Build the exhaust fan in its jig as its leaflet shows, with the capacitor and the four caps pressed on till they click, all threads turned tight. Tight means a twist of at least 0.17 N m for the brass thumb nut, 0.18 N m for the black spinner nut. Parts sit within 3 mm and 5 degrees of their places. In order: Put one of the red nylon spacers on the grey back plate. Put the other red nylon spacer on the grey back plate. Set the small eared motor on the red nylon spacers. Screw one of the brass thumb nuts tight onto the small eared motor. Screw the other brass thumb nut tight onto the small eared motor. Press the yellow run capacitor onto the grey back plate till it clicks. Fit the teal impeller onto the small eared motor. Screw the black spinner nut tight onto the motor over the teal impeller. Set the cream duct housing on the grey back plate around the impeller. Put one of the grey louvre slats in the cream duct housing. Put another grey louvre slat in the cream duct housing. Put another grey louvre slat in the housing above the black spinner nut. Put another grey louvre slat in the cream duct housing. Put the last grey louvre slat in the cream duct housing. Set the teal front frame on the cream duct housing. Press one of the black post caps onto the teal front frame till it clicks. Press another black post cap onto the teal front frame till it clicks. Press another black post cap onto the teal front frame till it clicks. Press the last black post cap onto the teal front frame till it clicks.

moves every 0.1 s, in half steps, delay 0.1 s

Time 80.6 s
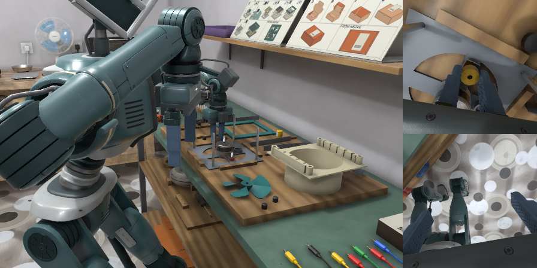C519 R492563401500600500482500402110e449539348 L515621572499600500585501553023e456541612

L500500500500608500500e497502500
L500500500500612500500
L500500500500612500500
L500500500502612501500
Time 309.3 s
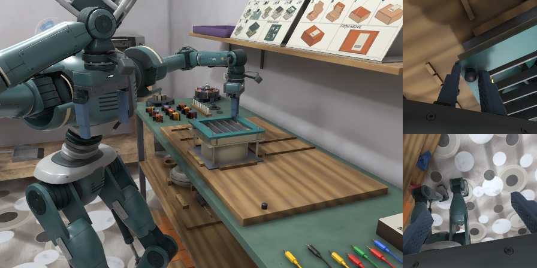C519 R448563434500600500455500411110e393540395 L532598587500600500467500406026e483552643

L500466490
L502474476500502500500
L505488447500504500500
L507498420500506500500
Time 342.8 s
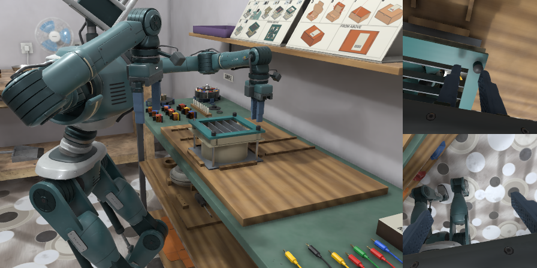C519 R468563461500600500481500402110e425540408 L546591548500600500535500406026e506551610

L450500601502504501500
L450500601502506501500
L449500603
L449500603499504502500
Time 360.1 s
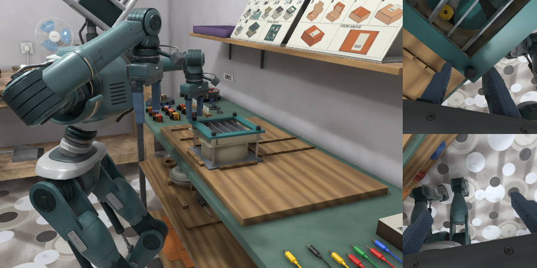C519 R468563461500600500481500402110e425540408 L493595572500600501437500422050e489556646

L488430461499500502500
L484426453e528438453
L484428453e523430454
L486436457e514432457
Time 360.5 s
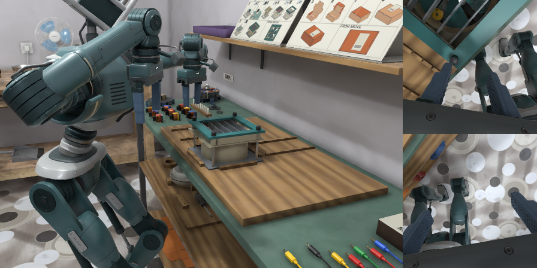C519 R468563461500600500481500402110e425540408 L490581564499600500437500422050e495547638

L490450465e507444467
L494466476
L496480486
L498492493
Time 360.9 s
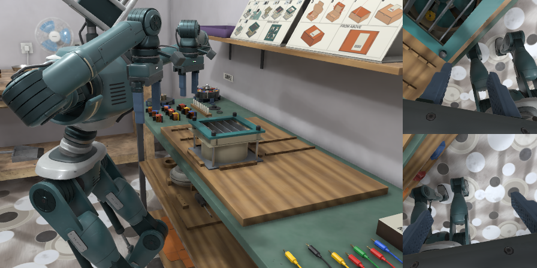C519 R468563461500600500481500402110e425540408 L488571558499600501437500422050e497535630

hold
L500500500
hold
hold
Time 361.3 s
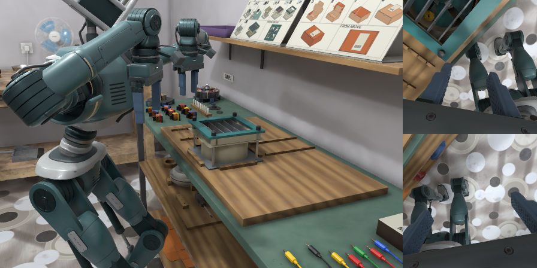C519 R468563461500600500481500402110e425540408 L488571557499600500437500422050e497535629

hold
hold
hold
hold
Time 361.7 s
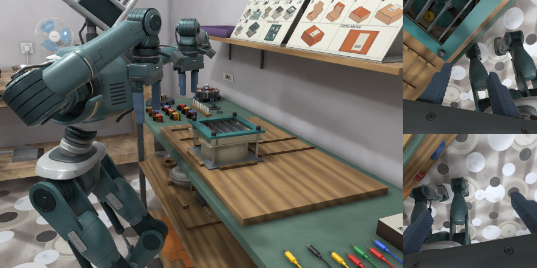C519 R468563461500600500481500402110e425540408 L488571557499600500437500422050e497535629

done
